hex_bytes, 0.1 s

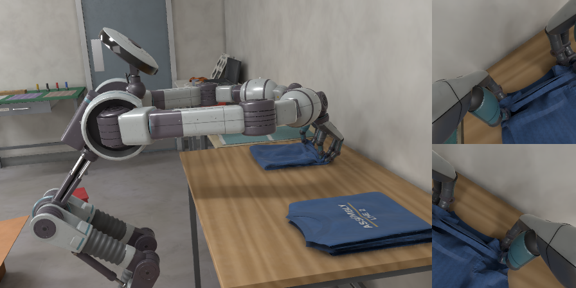R 437 584 1705, -25 97 -2, 96 25 12, 0, tips 22 44 154, 30 64 154, 6 62 155. L 404 585 1906, -23 97 -4, -96 -23 -14, 1, tips 23 -43 153, 32 -66 154, 6 -63 154. Base. Camera 608, -1 28 96, 100 5 0

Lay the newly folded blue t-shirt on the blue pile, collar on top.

800800800800800800FFF800800800800800800800800800800800800800800800FFF800800800800800800800800800800800800
